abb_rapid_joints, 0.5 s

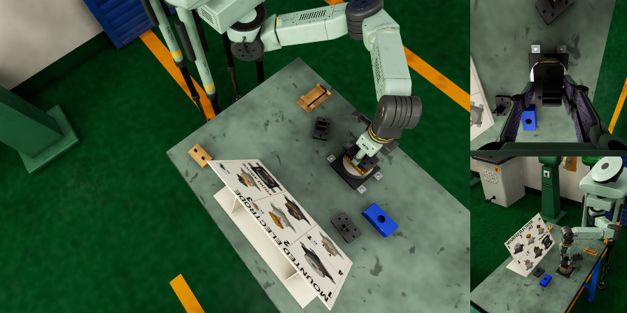R joints -42 109 77 87 72 103 136, 755 -35 118, 0 0 -100, 8 100 0, 49. Torso joints 591. Base. Camera 808 -444 949, -34 15 -93, 65 75 -12
MoveAbsJ [-42.4,108.7,77.4,86.7,71.7,103.1,136.0], vmax, fine, tool0;
g_MoveTo 49.2;
Set_torso [590.9];
Set_base [0.0,0.0,0.0];

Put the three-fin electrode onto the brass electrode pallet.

MoveAbsJ [-43.1,106.9,78.8,88.9,73.2,101.2,135.3], vmax, fine, tool0;
g_MoveTo 37.8;
Set_base [0.0,-0.1,0.0];
